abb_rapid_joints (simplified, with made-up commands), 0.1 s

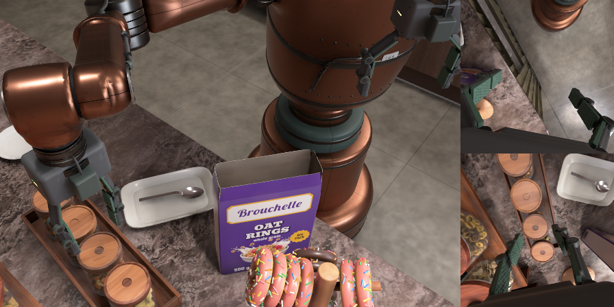R joints 76 79 -42 68 87 -108 -30, 657 -618 175, 0 0 -100, -58 81 0, 67. L joints 122 39 -67 104 118 -96 96, 506 -66 270, 0 0 -100, 0 100 0, 138. Torso joints 225. Camera 1088 -459 783, -67 10 -73, 14 99 0
T_ROB_R: MoveAbsJ [76.5,79.3,-42.3,67.7,86.6,-107.7,-29.5], v10, fine, tool0;
T_ROB_R: g_MoveTo 66.8;
T_ROB_L: MoveAbsJ [122.4,38.6,-66.7,104.2,117.7,-96.4,96.1], v10, fine, tool0;
T_ROB_L: g_MoveTo 138.0;
Set_torso [225.4];

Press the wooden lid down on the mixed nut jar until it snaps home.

T_ROB_R: MoveAbsJ [82.4,83.1,-47.4,70.8,91.4,-109.6,-27.1], v300, fine, tool0;
T_ROB_R: g_MoveTo 83.3;
T_ROB_L: MoveAbsJ [122.4,38.7,-66.7,104.3,117.7,-96.3,96.2], v10, fine, tool0;
